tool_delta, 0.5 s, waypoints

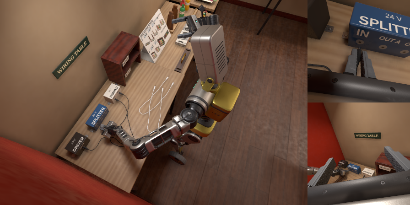R 133 641 803, -98 7 -21, -21 -2 98, 110. L -364 1193 425, -73 60 33, 42 0 91, 10. Base. Camera 1239, 1 88 47, 100 -1 0

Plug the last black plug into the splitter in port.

R500500500 L511500513499499500490
